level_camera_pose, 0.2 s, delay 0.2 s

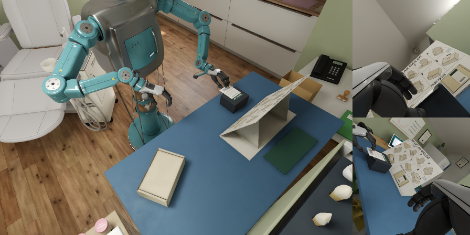R -112 716 681, 22 97 -5, 95 -22 -23, 58, tips 15 10 124, 21 83 126, 5 83 125. L 234 814 888, 49 57 -66, -34 82 46, 29, tips 15 -25 124, 21 -69 125, 4 -69 126. Base. Camera 898, -5 77 63, 100 6 0
R472679420522597495595478477058t500500500i500500500m500500500 L558703472549557434466582546029t500500500i500500500m500500500 B500500500

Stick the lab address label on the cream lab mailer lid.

L561704469549557434466582546029t500500499
